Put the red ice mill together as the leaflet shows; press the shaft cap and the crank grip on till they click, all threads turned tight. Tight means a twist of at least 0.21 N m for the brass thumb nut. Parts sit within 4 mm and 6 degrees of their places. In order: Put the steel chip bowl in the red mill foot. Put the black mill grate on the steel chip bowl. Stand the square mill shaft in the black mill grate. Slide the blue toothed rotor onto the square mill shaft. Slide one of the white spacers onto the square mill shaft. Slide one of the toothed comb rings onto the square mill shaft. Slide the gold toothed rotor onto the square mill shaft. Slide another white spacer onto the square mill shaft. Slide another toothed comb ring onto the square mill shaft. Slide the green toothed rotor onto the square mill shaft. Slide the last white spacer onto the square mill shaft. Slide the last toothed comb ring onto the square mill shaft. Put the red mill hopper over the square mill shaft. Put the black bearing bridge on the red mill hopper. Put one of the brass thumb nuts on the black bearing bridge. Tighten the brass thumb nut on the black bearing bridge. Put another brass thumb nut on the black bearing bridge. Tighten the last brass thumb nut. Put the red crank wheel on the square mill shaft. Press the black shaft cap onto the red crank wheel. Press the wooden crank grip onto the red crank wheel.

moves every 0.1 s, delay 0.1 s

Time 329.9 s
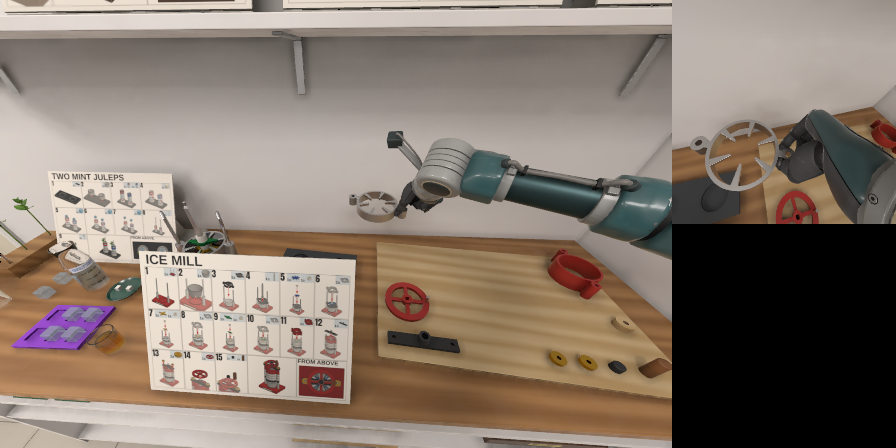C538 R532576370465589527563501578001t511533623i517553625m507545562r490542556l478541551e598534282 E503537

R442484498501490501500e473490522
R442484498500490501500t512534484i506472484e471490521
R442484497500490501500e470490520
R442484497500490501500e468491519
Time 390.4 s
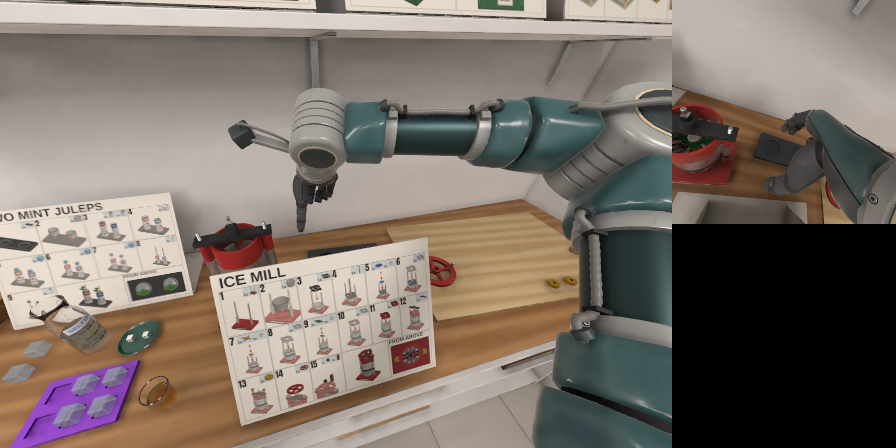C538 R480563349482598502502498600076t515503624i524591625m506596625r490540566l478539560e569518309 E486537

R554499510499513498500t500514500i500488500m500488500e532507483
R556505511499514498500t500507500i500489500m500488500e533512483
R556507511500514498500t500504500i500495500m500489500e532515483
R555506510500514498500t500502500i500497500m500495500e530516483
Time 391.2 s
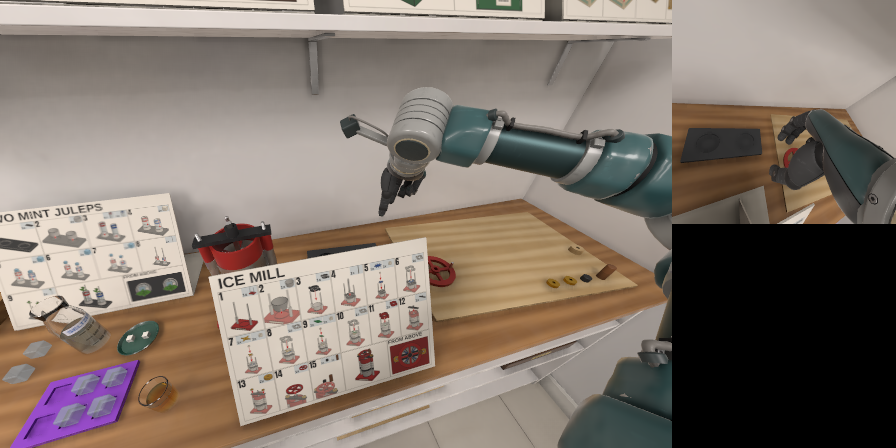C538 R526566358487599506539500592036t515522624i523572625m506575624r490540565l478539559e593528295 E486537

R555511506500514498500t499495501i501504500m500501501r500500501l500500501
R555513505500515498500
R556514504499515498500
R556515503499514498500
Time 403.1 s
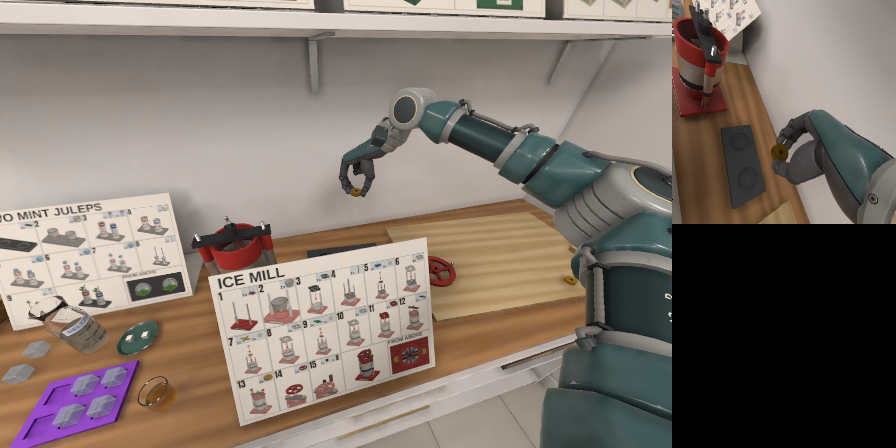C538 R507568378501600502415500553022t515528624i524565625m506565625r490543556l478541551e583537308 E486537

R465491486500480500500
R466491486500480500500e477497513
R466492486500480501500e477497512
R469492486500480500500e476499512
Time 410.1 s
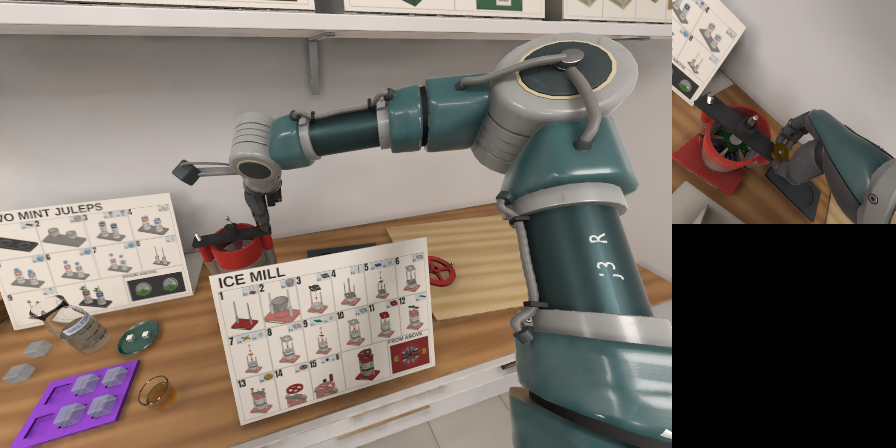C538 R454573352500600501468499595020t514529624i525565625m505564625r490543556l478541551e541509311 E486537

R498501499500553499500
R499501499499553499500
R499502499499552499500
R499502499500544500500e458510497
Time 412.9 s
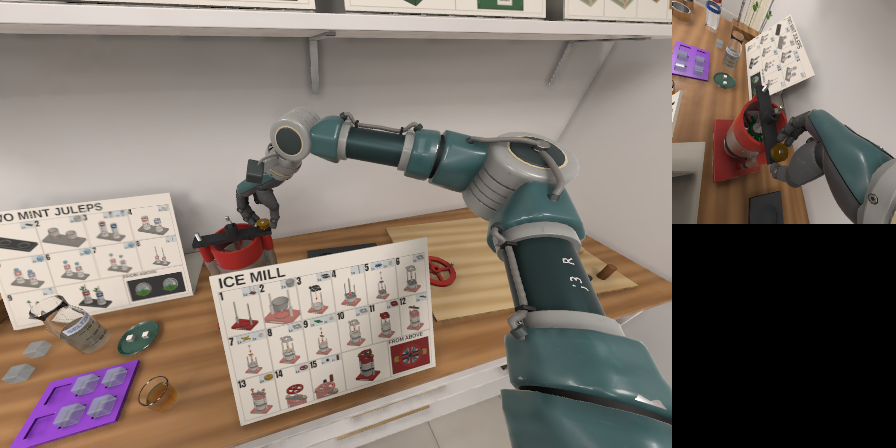C538 R454574352501600501403500525034t515522624i524571625m506572626r490540566l479539559e554532320 E486537

R499500498499448501500
R499500498500448501500
R499500498500448500500e450508506
R499501498500447499500e442497501
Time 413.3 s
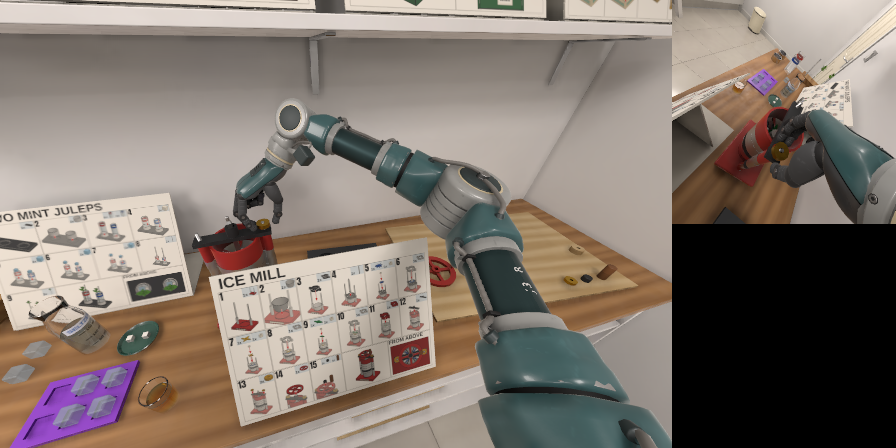C538 R454574352500600501411500455034t515522624i524571625m506572626r490540566l479539559e543545324 E486537

R499500498500452499500t500505500i500497501m500495500
R499499498500465500500i500496501m500494500
R500499498500479500500t500505500i500495500m500494500
R501500498501491499500t500502500i500493500m500494500
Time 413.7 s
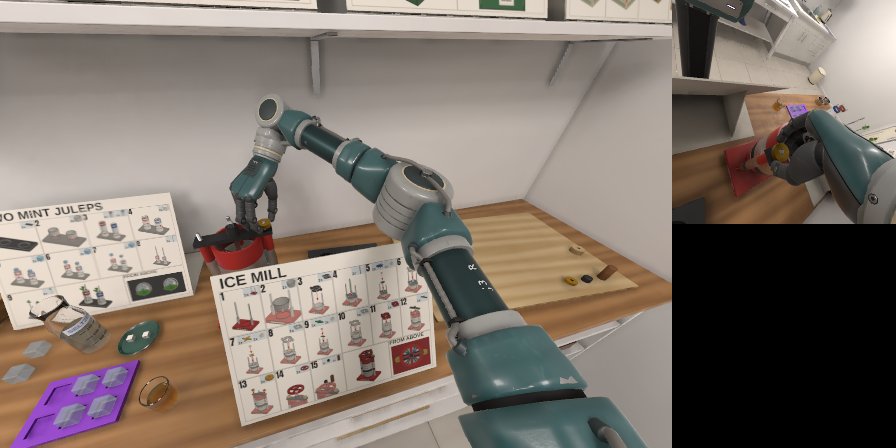C538 R455574352499600500451500413027t515526625i524568626m506567626r490540566l479539559e524544324 E486537

Rt500499500i500493500m500499500
R500500499t500503499i500498499m500498499
Rt501512497i499496498m500495497r500500498l500500499
Rt502520494i498493497m500491496r500500497l501500497
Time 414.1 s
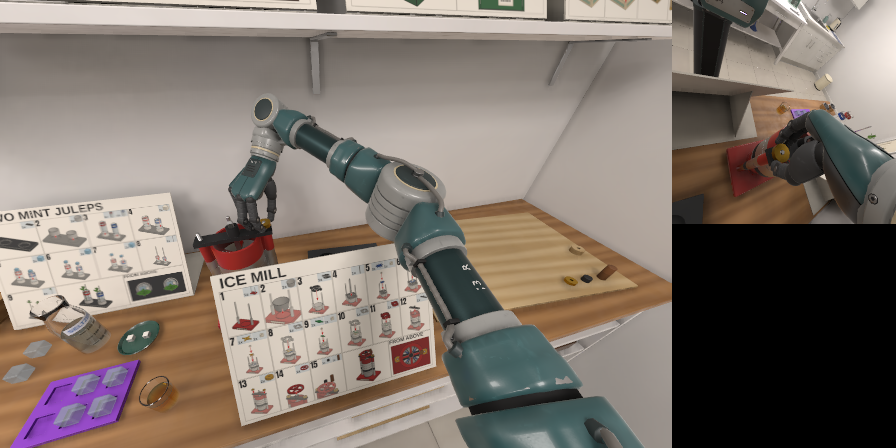C538 R455574352500600501455501411024t515526624i524565626m506566626r490540566l479539559e520544324 E486537

R500500499500504500500t502520494i498490497m500489496
R500499498500510500500t501514496i499492498m500492497r500500497l501501497
R500499498500521500500r500500497e525499503
R500499499500535500500t501516496i499492498m499490497r500500497l500500498
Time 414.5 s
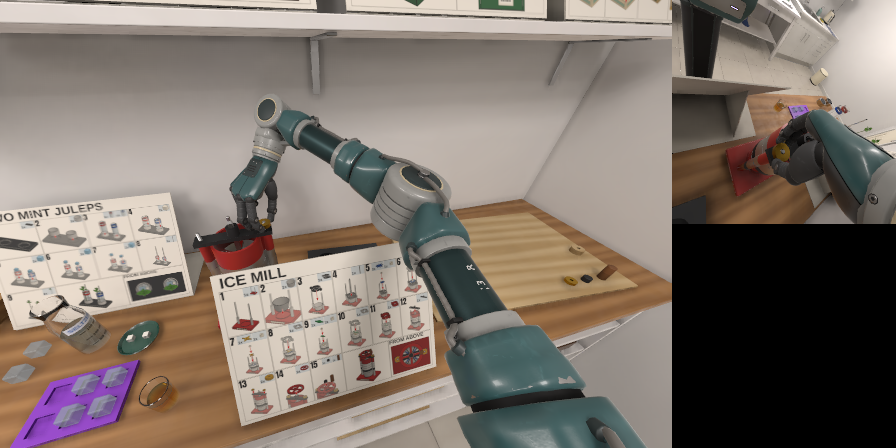C538 R455574352500600501447501415022t515528624i524565625m507566625r490540562l479540556e523544324 E486537

R500499499501547500500t501515496m499491497r500500497l500500498
R500499499501552500500t502517495i498491497m499490496l500500498e553496498
R500499499500552500500t502519494i498490496m500488495r500501497l500501498
R499499500500552501500i498489496l500501498e540481490
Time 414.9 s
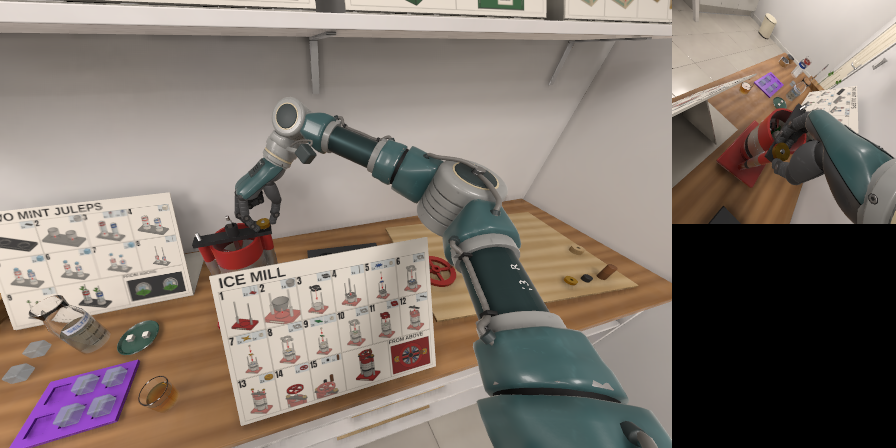C538 R455574352501600501407502464021t515529624i524565625m506566626r491540559l479540553e541543325 E486537

R499498500501552501500
R500498499501550500500t502520494r499501499l500501499
R500498500501549500500
R499499500501548501500e498464488
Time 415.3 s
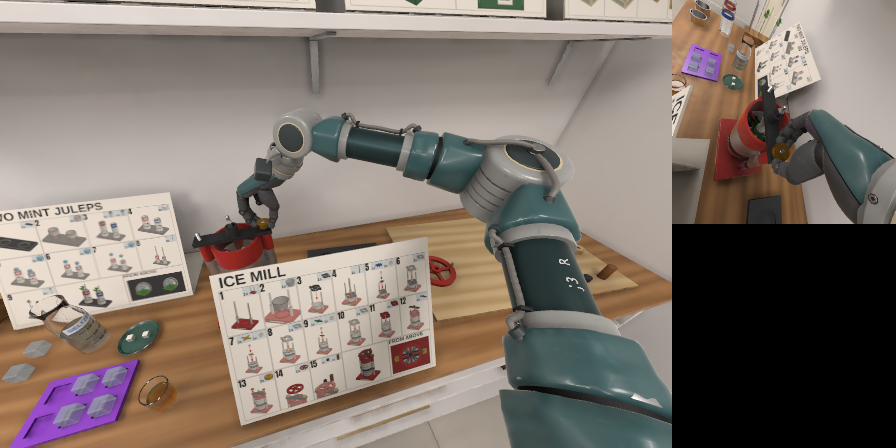C538 R455574352501600500406501533021t516529624i524565625m507565625r490541557l478541552e554534320 E486537

R499499499501548501500i498489497r500501499l500500499
R499499499501549500500
R499499500500551500500t500514496i499492498m499492497r500501499e467470491
R500499499500552500500r500501499
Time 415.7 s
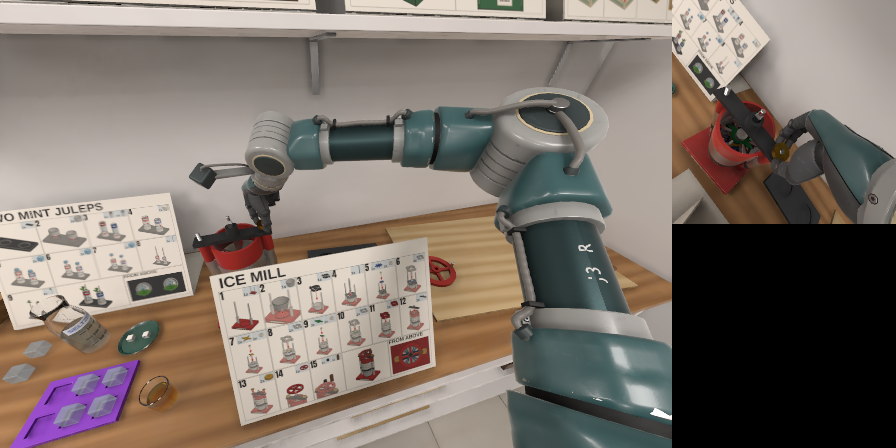C538 R454574352500600500448500586021t516528624i524565625m507565625r490542556l478541551e550520316 E486537

R500499499501552500500t500515495
R500500499501552499500t500514496i498493498e450486493
R500500499500552499500
R500500499500552500500t501516496
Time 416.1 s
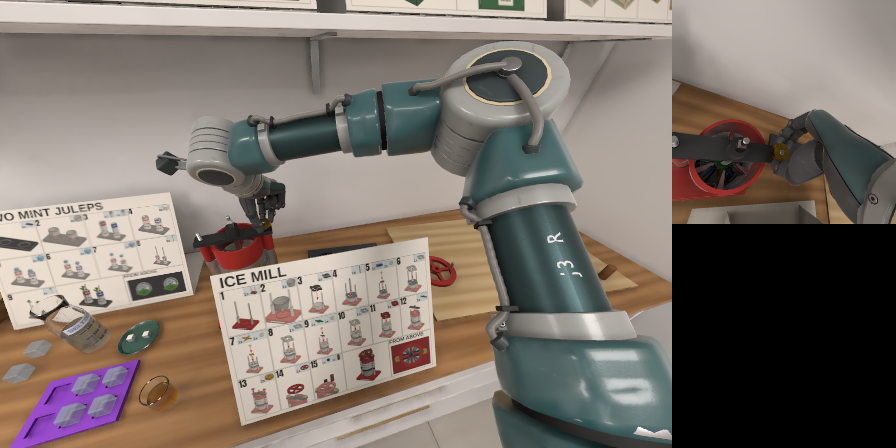C538 R455574352500600501519499598022t516528624i524564625m506564625r490543556l478541551e533511313 E486537

R500500498500550500500t501515496m500493498e452505495
R500500498500540499500t501517495
R500500498500527499500t501515496
R501500498500513500500
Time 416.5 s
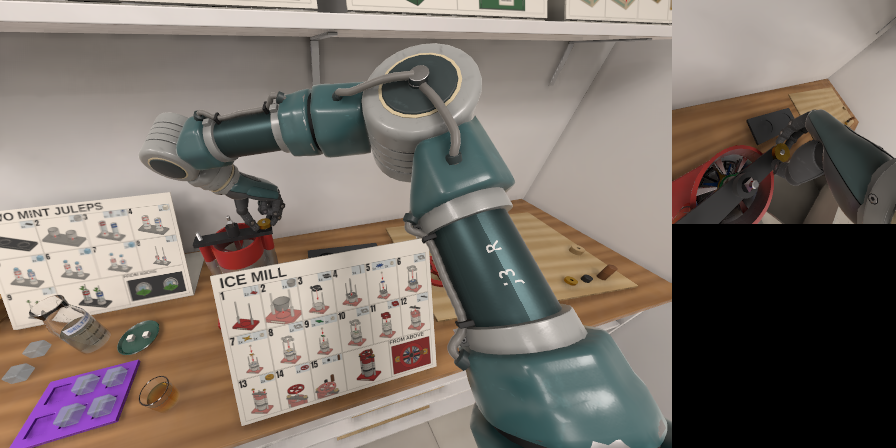C538 R455574352500600501573499568022t515528624i524564625m506565625r490543556l478541551e515512310 E486537

R501500498500504500500
Rt501516495
Rt501518495i499492498m500492497
Rt501516496i499493498m500493497
R500499498t500506499i499497499m500497499
R500499499500498500500t500499500i500501500m500501500
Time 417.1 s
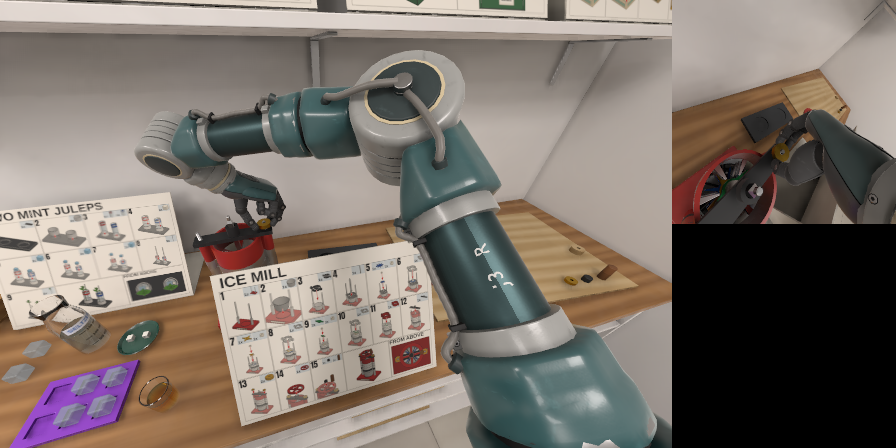C538 R455574352500600501578499562022t516528624i524564625m506565625r490543556l478541551e512513310 E486537

R499499499500492500500t500499500
R499499498500484500500t500498500i500502500m500502500
R500499499500470500500t500498500i500502500m500502500e525493502
R500500499500457500500t500496500i500504500m500506500r500500501l500500501
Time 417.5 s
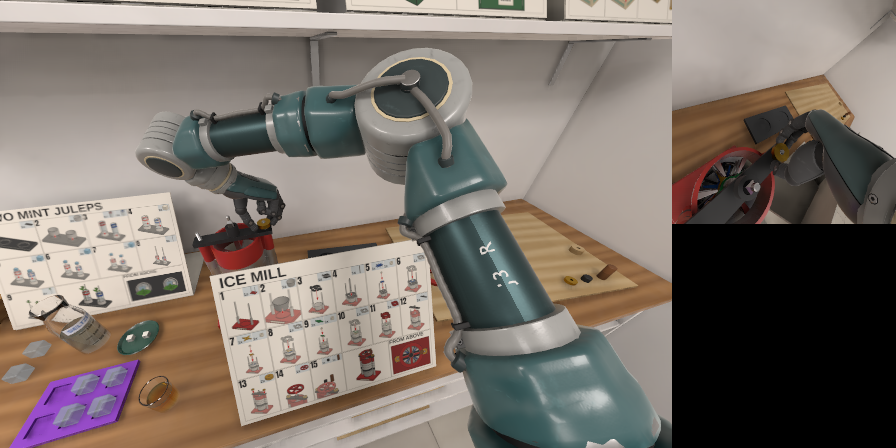C538 R454573352501600501571499570026t516526624i524567625m506566626r490543556l478541551e514512310 E486537

R500499499500450500500i500504500r500499504l500499503e547496505
R500499499500448500500m500503500r500497505l501497504
R500499499500448501500t499500500r500498506l500499504
R500500499500448501500r500499503l500500502e549517508
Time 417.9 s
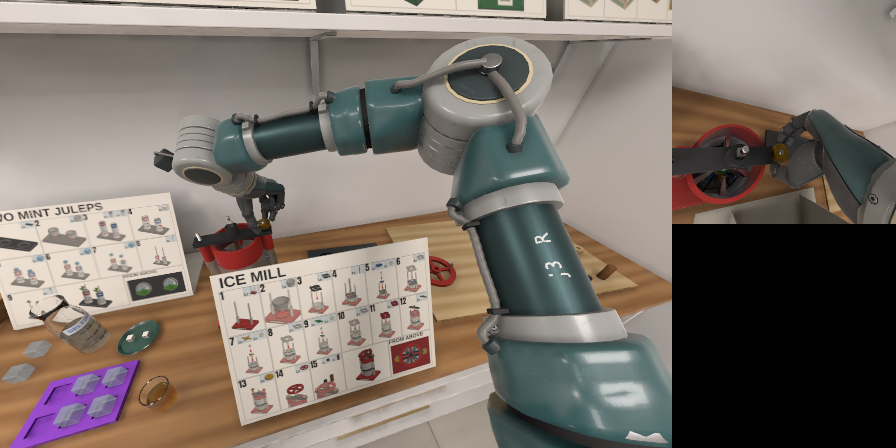C538 R454573352501600501514499599034t516522624i524571625m506572626r490541559l478540553e531511313 E486537

R500500499500448500500r500500502l501500502
R499499498500448500500r500500502l501500502
R499499499500450501500e531530509
R500499500499452501500r500500502l500500502
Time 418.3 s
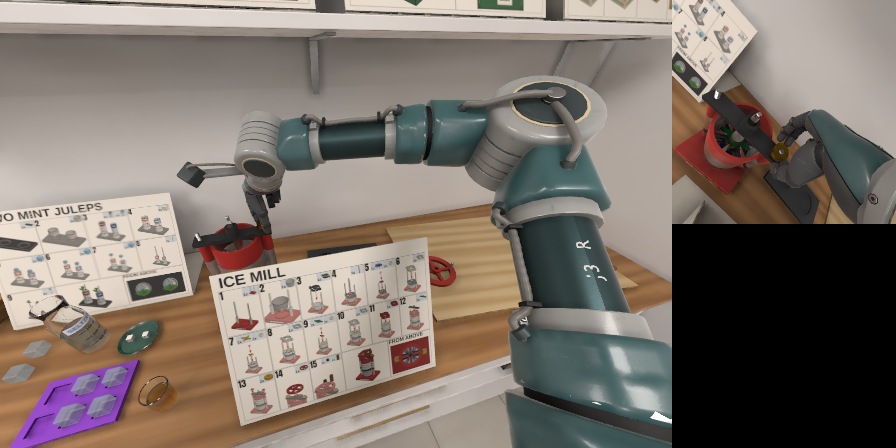C538 R454574352501600501443500582034t515522624i524571625m506572626r490540563l479539556e549519316 E486537

R500500500499453501500r500500502
R500501499499453501500r500500502l500500502
R499500499500452501500
R499500499500450500500l500500501
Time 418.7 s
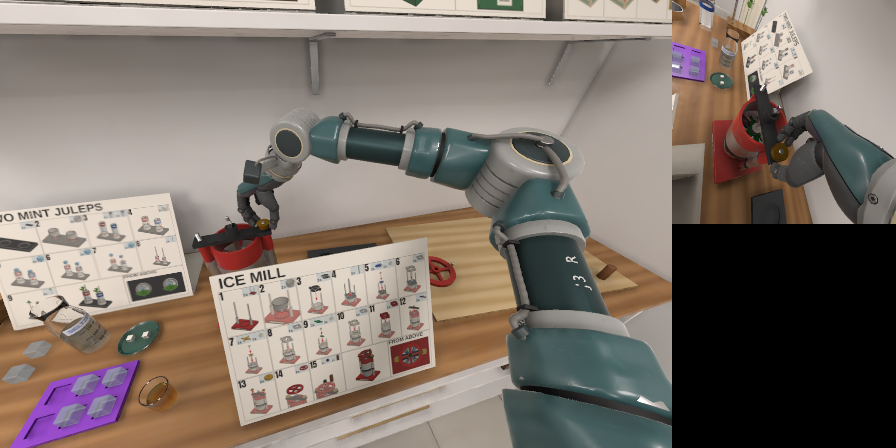C538 R454574352501600501404500529034t515523624i524571625m506572626r490540565l479539559e554533320 E486537

R499500499500448500500
R499500499500447500500
R499500498500448500500e450509505
R499501498500448500500
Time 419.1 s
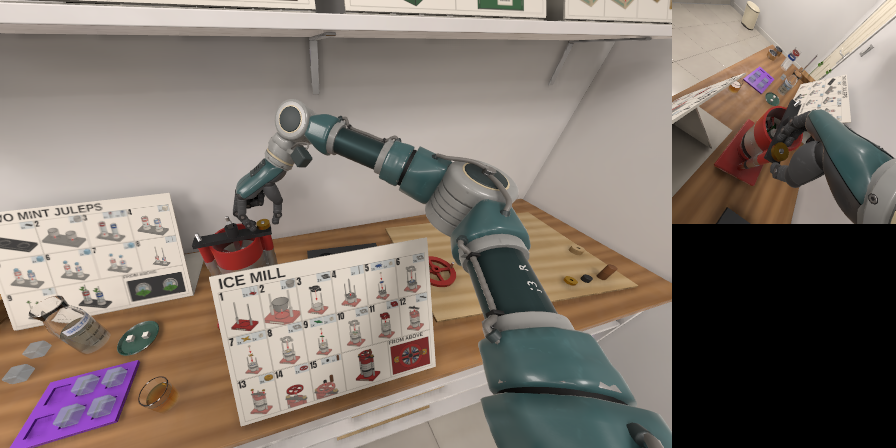C538 R454574352500600501409501459034t515523624i524571625m506572626r490540566l478539559e542544324 E486537

R500500498500455500500t500505500i500495500m500494500
R500500498500467499500
R500500498501481499500t500505500i500495500m500494500
Rt500505500i500495500m500499500
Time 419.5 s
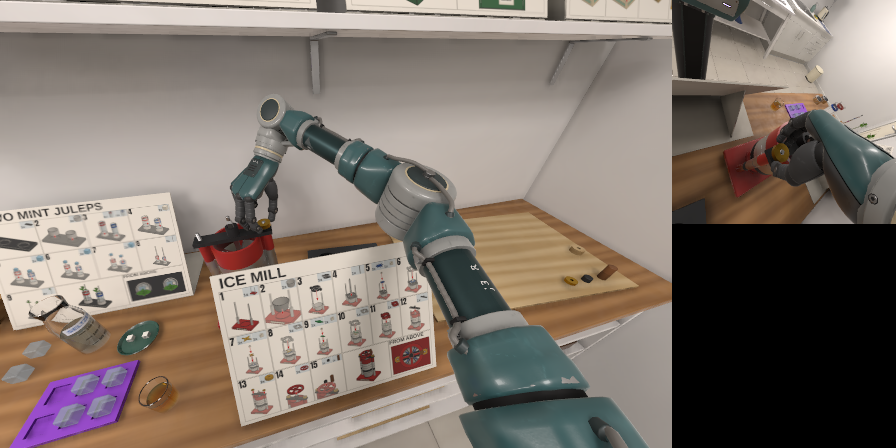C538 R455574352499600500449500414027t515526624i524568625m506568626r490540566l478539559e523544324 E486537

Rt500499500i500494500
R500500499500501499500t500501500i499499500m500498500
Rt501509498i499497499m500493498r500500499l501500499
Rt501516496i498493498m500491497r500500497l501500497
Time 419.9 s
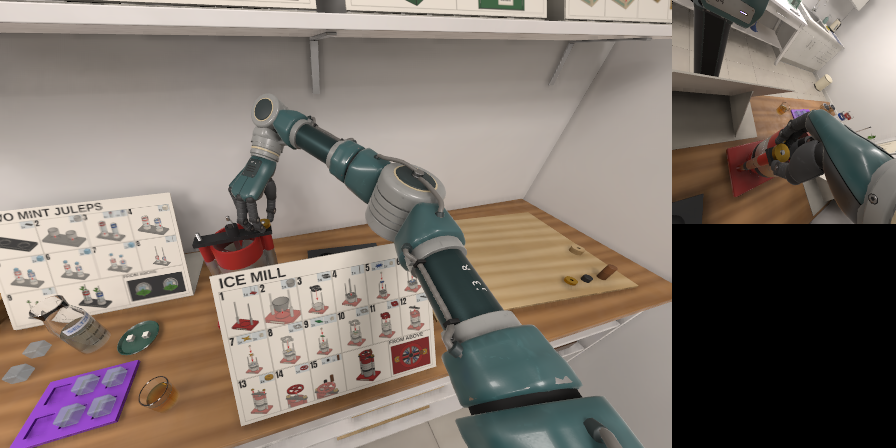C538 R454574352500600501455500411024t515526625i524564626m506567626r490540566l478539559e520544324 E486537

R500500499501505500500t501516495i499492497m500491496
R500499499500512500500i499491497m499490496r500500497l501500497e514498502
R500499499500524500500t501516495m499489496r500500497l500500498
R500499499501538499500t502518495i498490498m499488496r500500497l500500498
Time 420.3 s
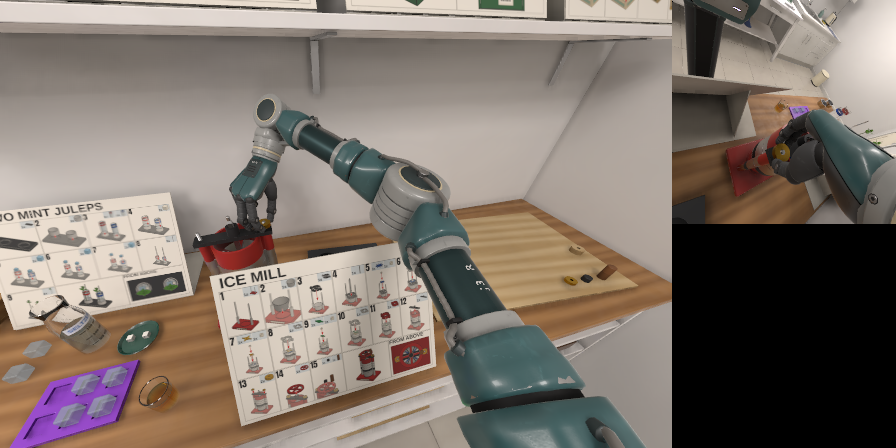C538 R455574352500600501449501414021t515529624i524564625m506566626r490540563l479539556e523544324 E486537

R500498499501548500500t502520494i498489497m500487495r500500497l500500498e554498500
R500498499500552500500t502521493r500500497l500501498
R500498499500553501500l500501498
R500498499501553501500r500501498l500501498e539481490
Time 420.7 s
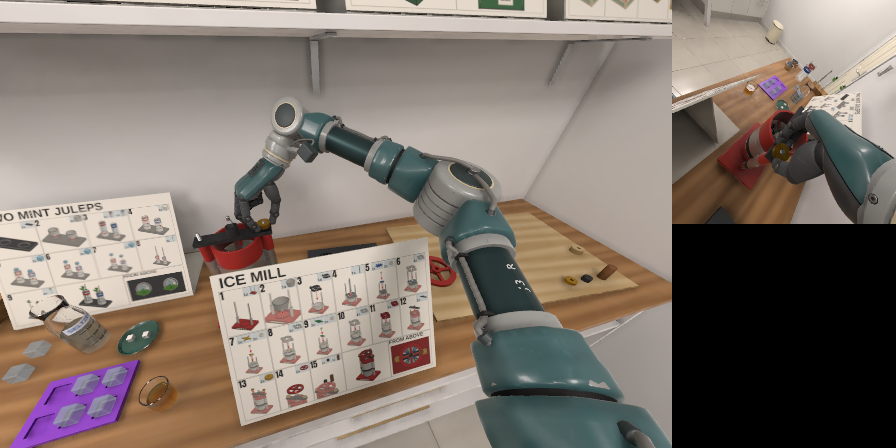C538 R454574352501600501409501459020t515530624i524564626m506566626r490540559l479540554e542543324 E486537

R500498499501552501500
R500498499501550500500
R499498500501548500500r499501499l500501499e506465488
R499499499501548500500
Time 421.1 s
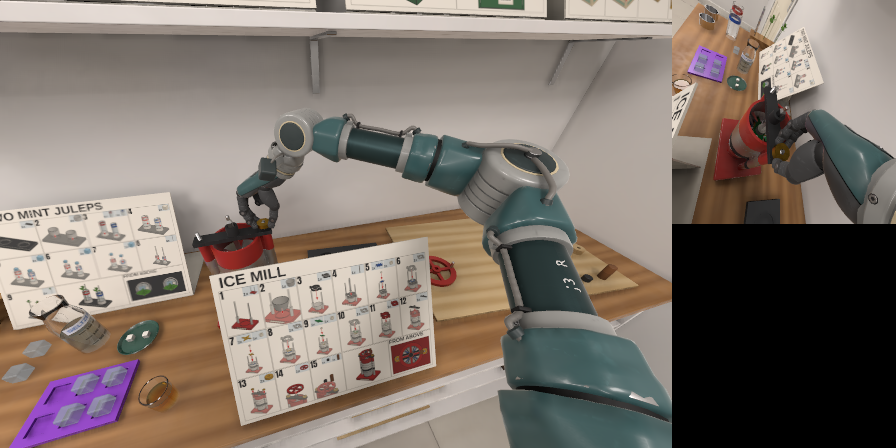C538 R454574352501600501404501529020t515530624i525564626m507566626r491541557l479541552e554533320 E486537

R500499499501548501500
R500499499501549500500r500501499e476469491
R499499499500551500500
R499499499500552500500e457475492
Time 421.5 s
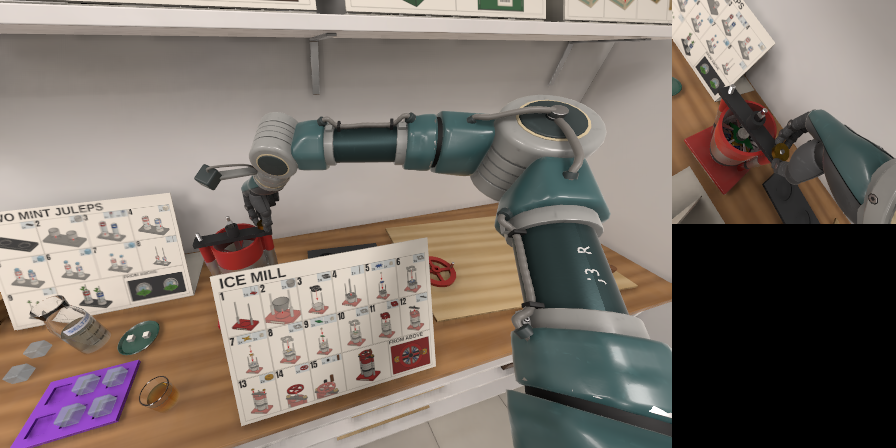C538 R454574352500600501443499582020t516529624i525564626m507566626r490542557l478542551e550520316 E486537

R499499499500552500500
R500499499500552499500
R500500499500552499500e448493493
R500500498500552499500
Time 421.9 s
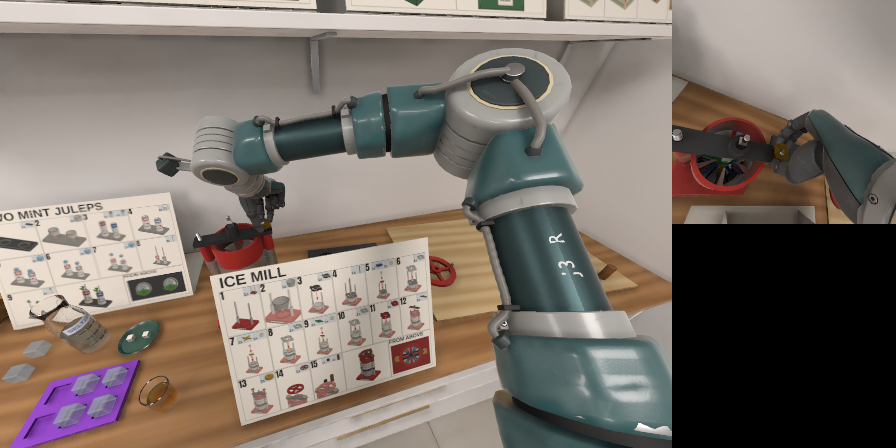C538 R454574352500600500513500599020t516529624i525563626m507565626r490542556l478542551e532512313 E486537

R500499498500549500500
R500500498500537500500
R500500498500524499500
R500499497500511499500
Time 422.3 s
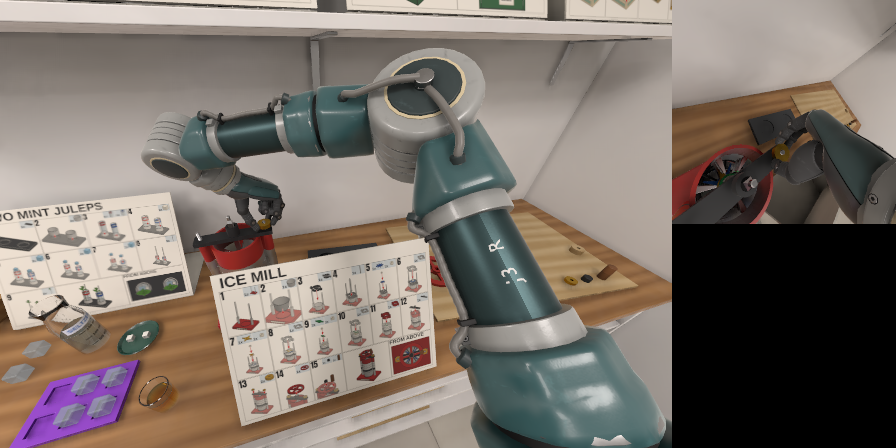C538 R455574352500600501571500570020t515529624i524563625m507565626r490542556l478542551e515513311 E486537

hold
R500499498500500500500
hold
hold
Rt500515496i498493498m499492497r500501500
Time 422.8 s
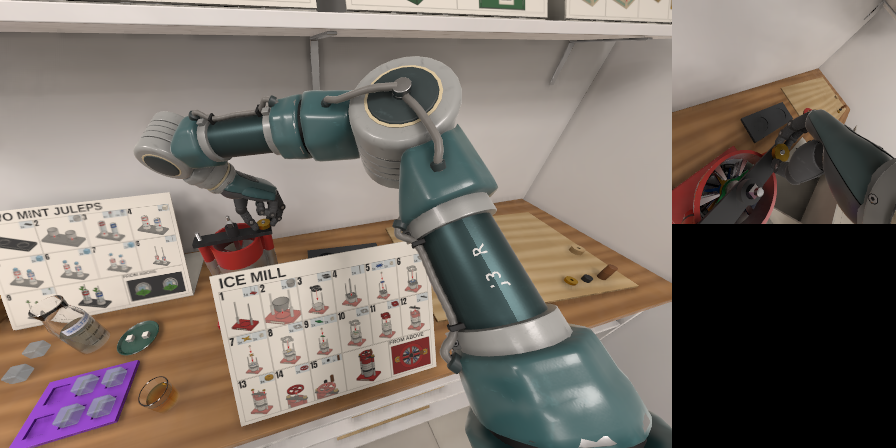C538 R454574352501600501579499562020t516529624i524563625m507565626r490542556l478542551e512514311 E486537

R500499498500497500500t500504499i499498499m500497499r500501500
R500499498500490500500t500499500i500501500m500501500r500499500e506495499
R500499498500482500500t500499500i500501500r500499500
R500499498500468500500t499498500i500501500m500502500
R499499499500456501500t499498500i500502500m500502500
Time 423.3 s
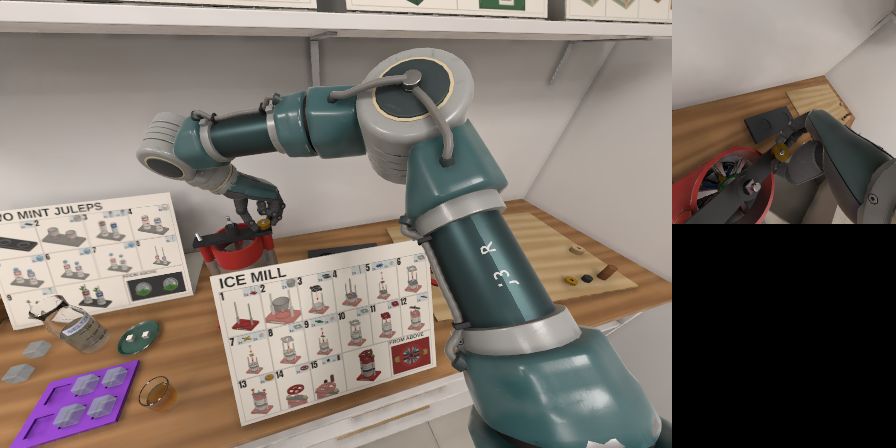C538 R455574352501600501570499571024t516527625i524565626m506567626r490542556l478542551e515512310 E486537

R500499499500450501500t499494500i500506500m500506500r500500502l500499501e547498506
R500499499500448500500m500504500r500500504l500498504
R500499499500447500500t500498500r500499503l501497504e550510507
R499500499500448500500i499501500r500499506l501499505
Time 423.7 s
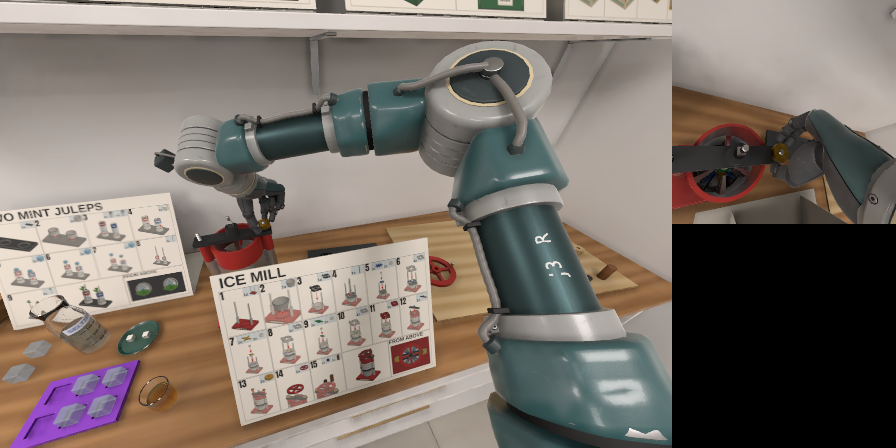C538 R454574352501600501512499599034t515522625i524571626m506572626r490541558l478541552e532512313 E486537

R500499499500448501500
R499500498500448501500r500500504l500500503e539528508
R500499499500450501500r500500502
R499499499500451501500r500500502l500500502
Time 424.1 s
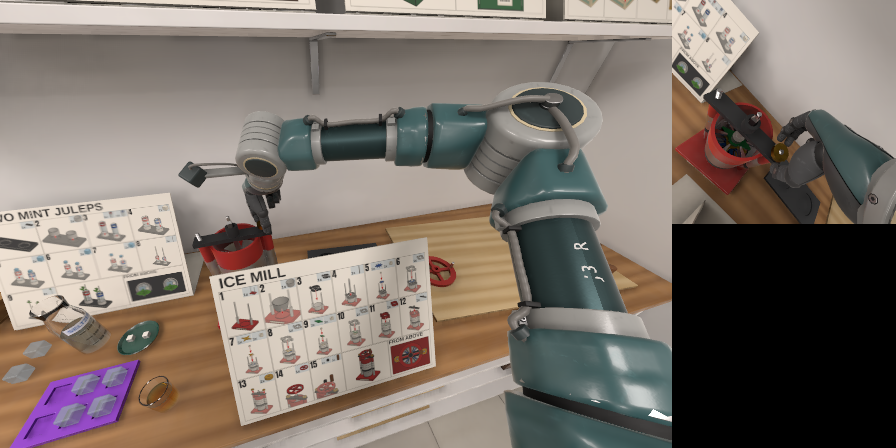C538 R454574352501600500442500582034t515522624i524572626m506572626r490540564l479539558e549520316 E486537

R499499500500452501500
R500500500500453501500
R500500499500452500500
R500500499500450500500
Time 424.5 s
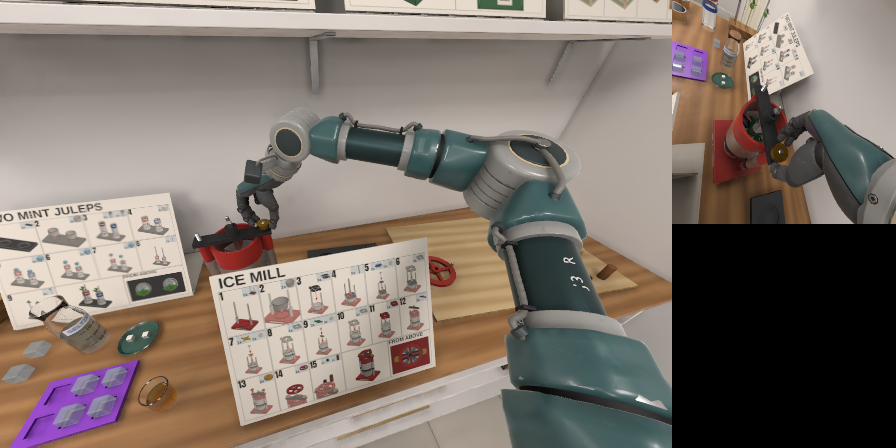C538 R454574352501600501404500528034t515522625i524572626m506572626r490540566l478539559e554534320 E486537

R499500499499448500500
R499500499499447500500e456516508
R499501498500447500500
R499500498500448500500t500501500i500498500m500498500
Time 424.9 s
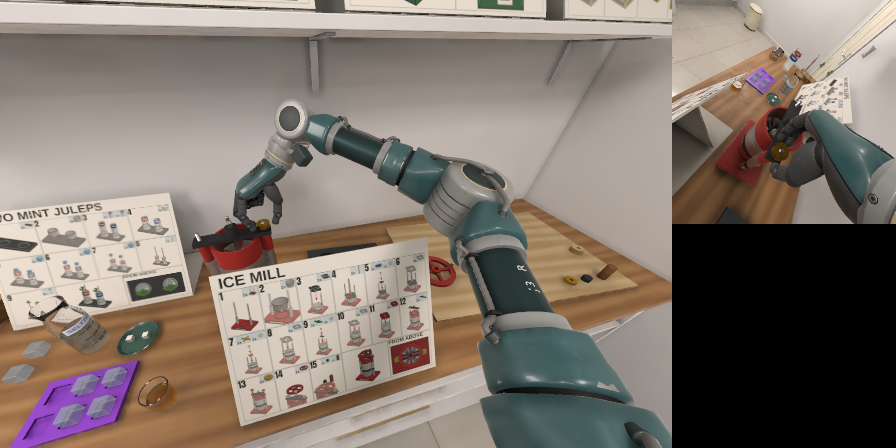C538 R454574352501600501409501458034t515522625i523572626m506572626r490540566l478539559e541544324 E486537

R499500498500456500500t500505500i500493500m500494500
R499500498500469500500t500505500
R500500498501483499500t500505500i500493500m500494500
Rt499500500i500493500m500494500
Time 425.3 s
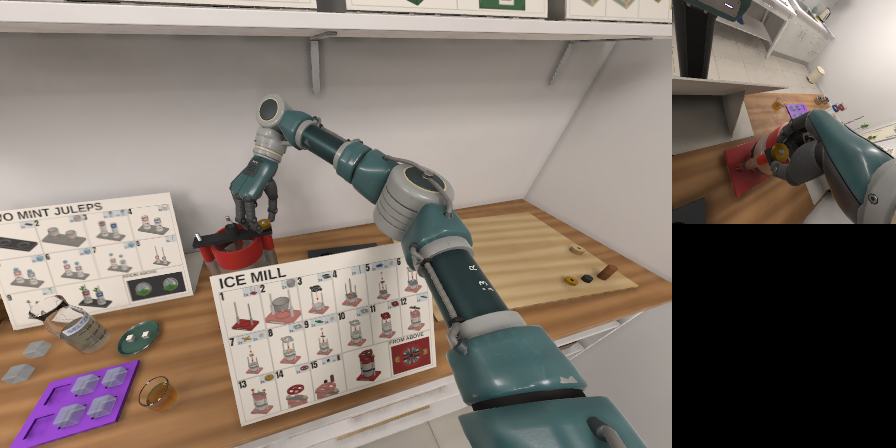C538 R454574352499600500450500413026t515526625i524566626m506567626r490540566l478539559e523545324 E486537

Rt500502499i500497499m500498499
Rt501511497i499494497m500495497r500500499l501500499
R501500500500501499500t502520495i499492497m500493496r500500497l501500497
Rt502523493i498489496m499490495
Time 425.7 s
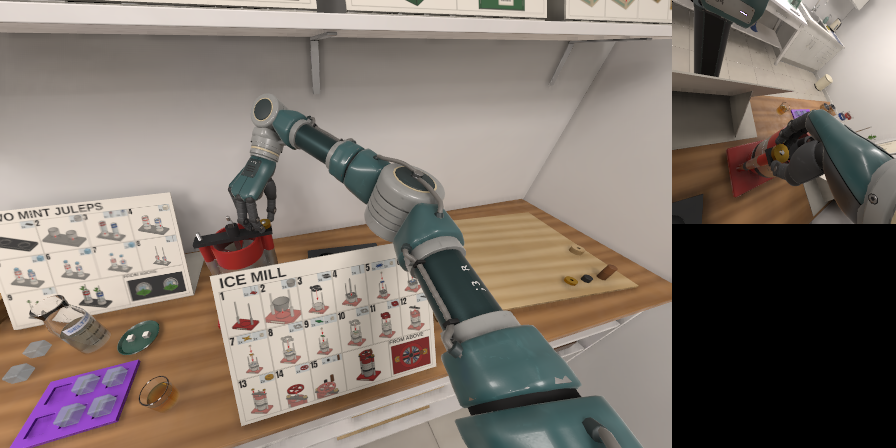C538 R454574352500600501455501411023t515526624i524564626m506565626r490540566l479539559e520544324 E486537

R500499498500506500500t502521494r500500497e506497501
R500499498501513500500i498487496m500489496r500500497l500500498
R500499498501525500500l500500498
R500499499500539500500r500500497l500501498
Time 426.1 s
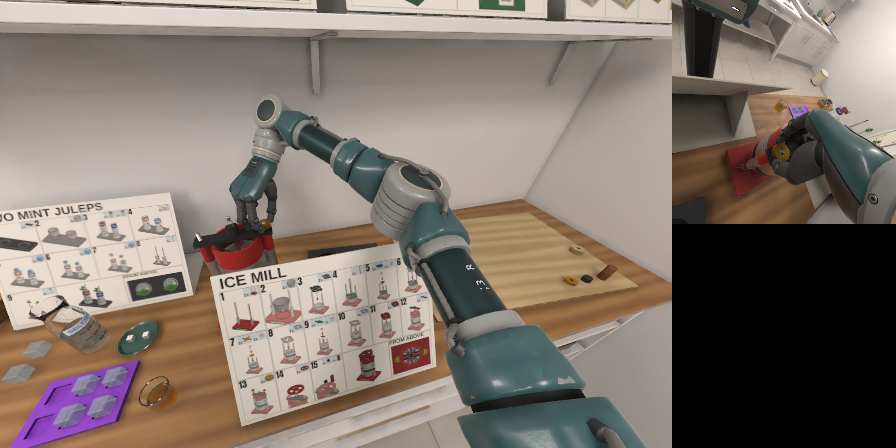C538 R455574352500600501448501415021t514528624i524565625m506565625r490540562l479539556e524544324 E486537

R500499499500549500500t503521493r500500497l501501498e553498500
R500498499500552500500
R500498499501553500500m499489496r500501497l500501498
R500499499501553501500e539481490
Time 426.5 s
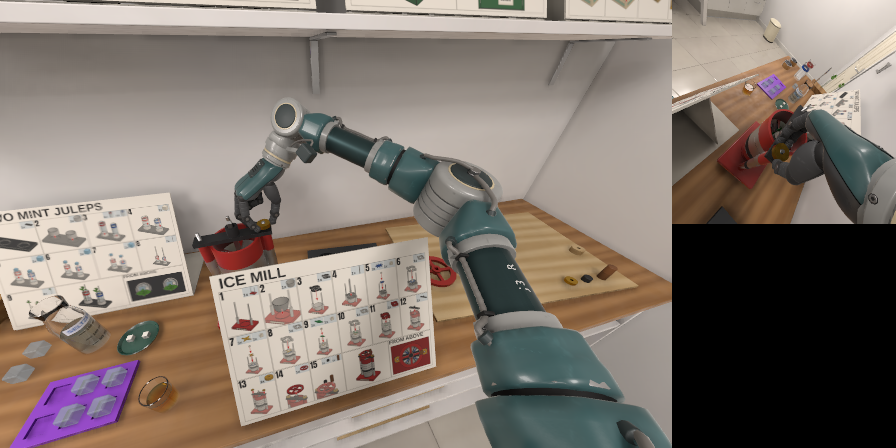C538 R454574352501600501408502460021t514529624i524565626m507565625r490540559l479540553e542543324 E486537

R499498499501551501500
R499498499501549501500t504520494r499501499l500501499
R499499499501548501500e505466488
R499499499501548500500
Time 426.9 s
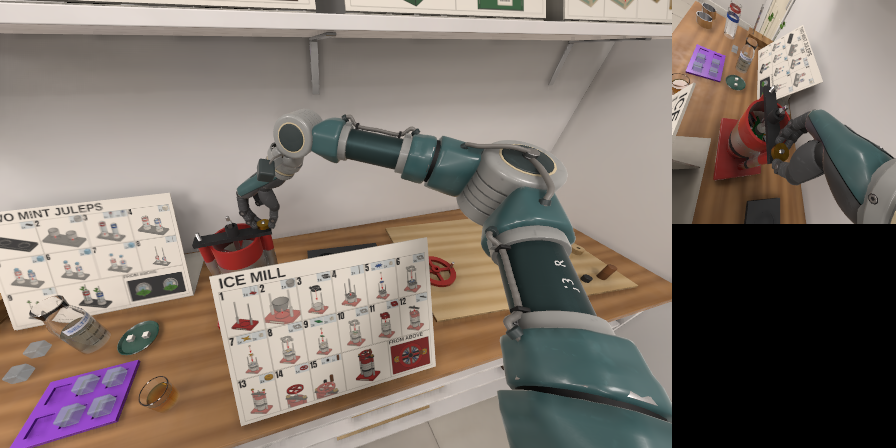C538 R454574352501600501405501530021t515529624i524565626m506565625r490541557l479541552e554534320 E486537

R499499498500548500500r500502499
R498499498500550500500
R498499499500551500500e465472492
R498499499501552500500
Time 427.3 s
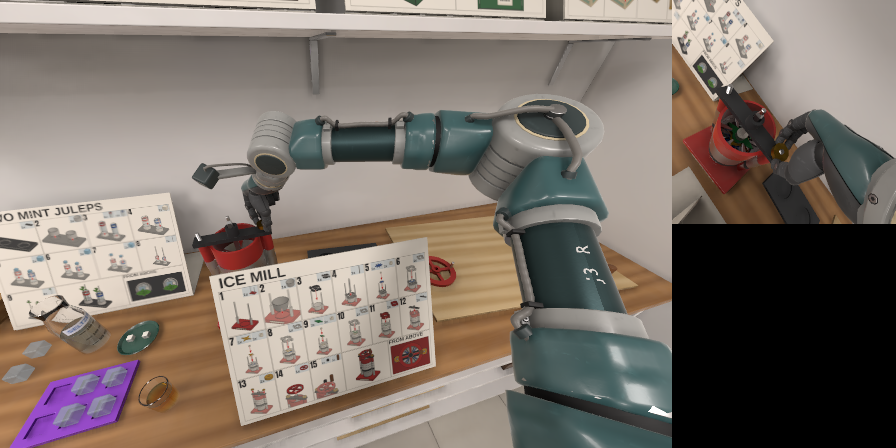C538 R454574352500600500445500584021t516528624i524565626m506564625r490543556l478542551e549520316 E486537

R498499499501552500500
R499500499500552500500e450488494
R499500499500552500500
R499500499500553500500t502522493m500492497
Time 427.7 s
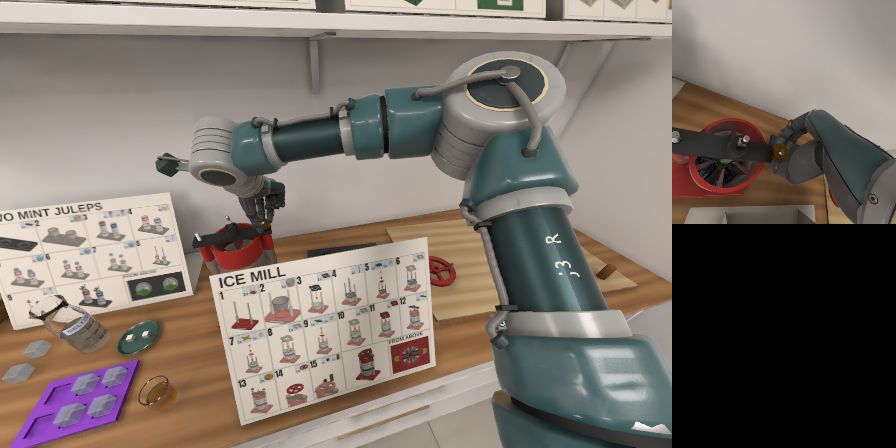C538 R454574353500600501515499599021t516527625i524564625m506563625r490543556l478542551e532512314 E486537

R498500499500549500500e453506495
R499500498499537499500
R499500498499523499500
R499500498499511500500
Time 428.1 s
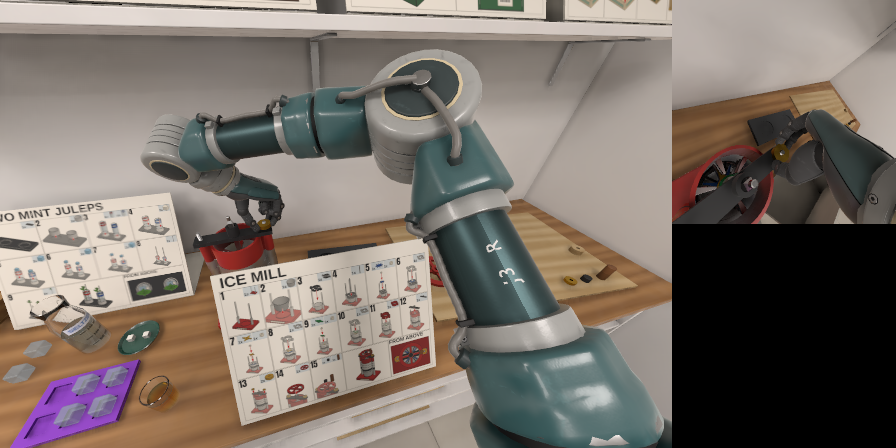C538 R455574353500600502572499569021t514528624i524564625m507564626r490543556l478542551e515513311 E486537

Rt505521493i498489497m499491496
Rt505519494i498490497m499492496
Rt504515495i498492497m499494497
R499500499500499500500t502510497i499494498m500496498
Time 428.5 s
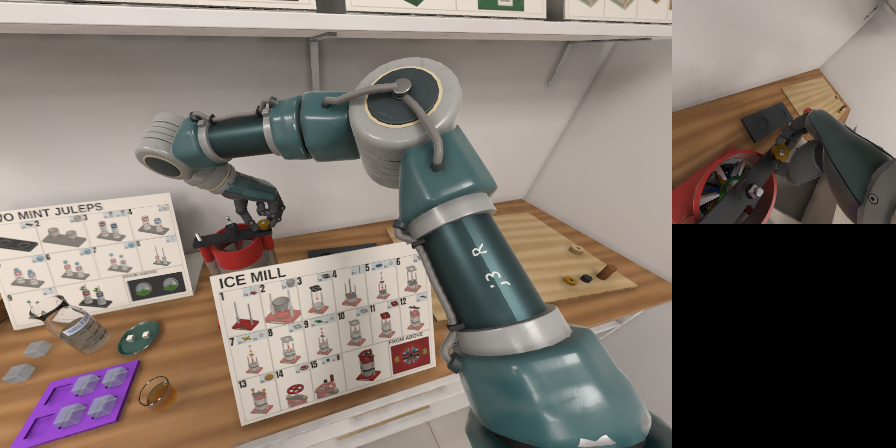C538 R454574352500600501578499562021t515528624i524564626m506564625r490543556l478542551e512514311 E486537

Rt500502500i500498500m500499500
R500499499500496500500t499499500i501500500m501500500
R499499499500490500500t499499500i500501500m500501500
R499499499500481500500t499499500i500502500m500502500
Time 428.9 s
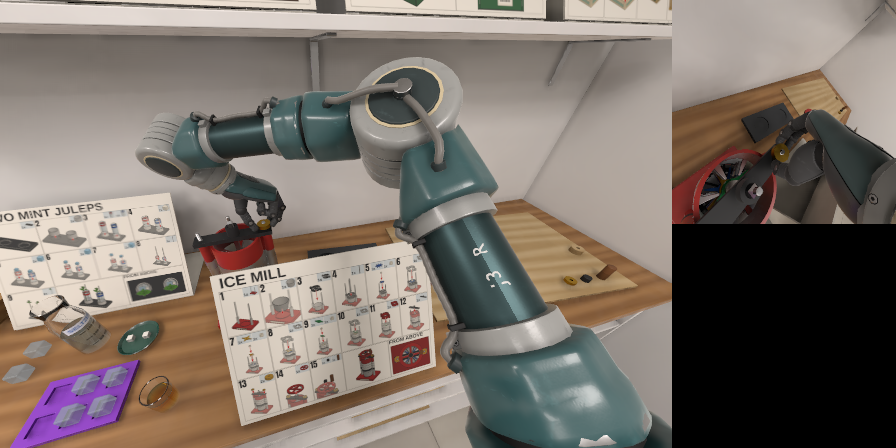C538 R454574353500600501577499564024t515526624i524565626m506565625r490543556l478542551e512514311 E486537

R500499498500467500500t500498500i500502500m500503500e528493502
R500499498500455500500t500495500i500506500m500506500r500499502l500499501
R500499498500449500500t500497500i500505500m500506500r500496504l501498505
R500499499500448500500m500503500r500499505l500499503e550505507
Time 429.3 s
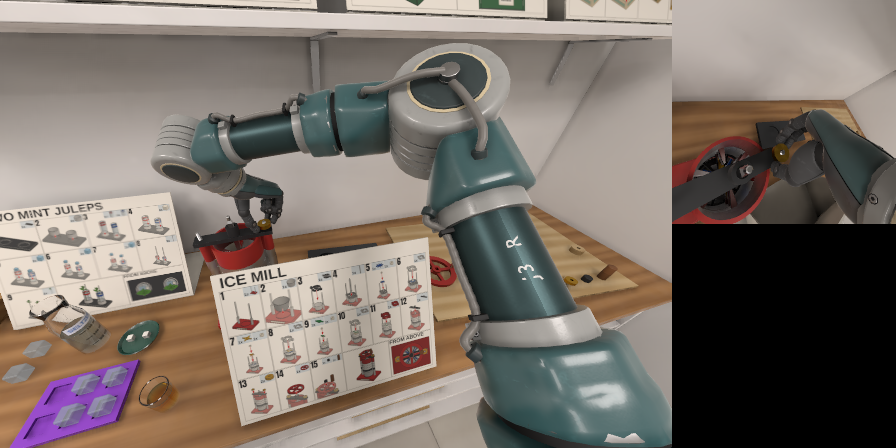C538 R454574352501600501543499590030t515524624i524568626m506569626r490543556l478542551e523512312 E486537

R500500499500448500500r500499503l501497503
R500500499500449501500r500501504l501498503e548517507
R500500499500449501500i500499500m500499500
R500499499500449500500r500501503l500500502
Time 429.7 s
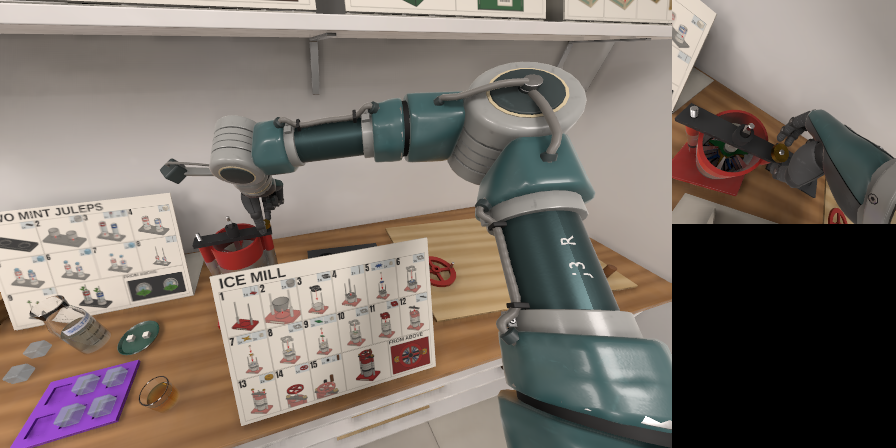C538 R454574352501600501472500596035t515522624i524572626m506572626r490541561l479539556e542516315 E486537

R500500499500450500500r500500502l500500501
R500500500499452501500l500500501e518532509
R500500500499453501500r500499501l500500501e508541512
R500500500499453501500r500499501
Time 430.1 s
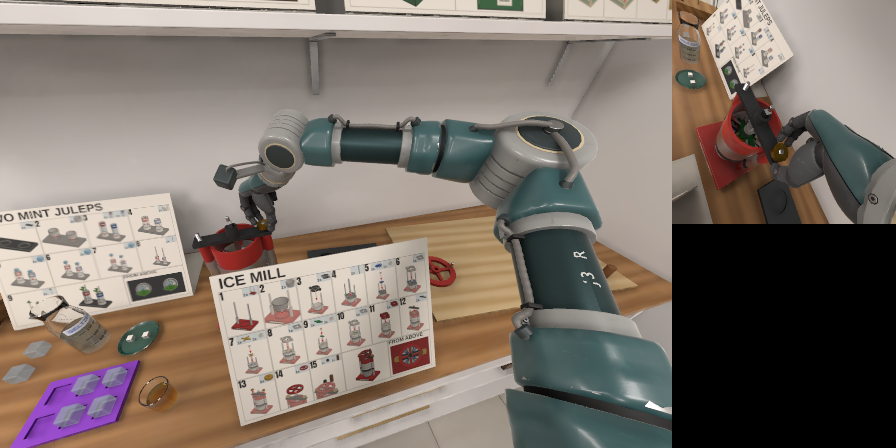C538 R454574352501600501416500554034t515522624i524571626m506571626r490541565l479538558e554527318 E486537

R500501499499451500500l500501501
R499500499500449500500
R499500498500448500500r500500501
R499501498500448500500
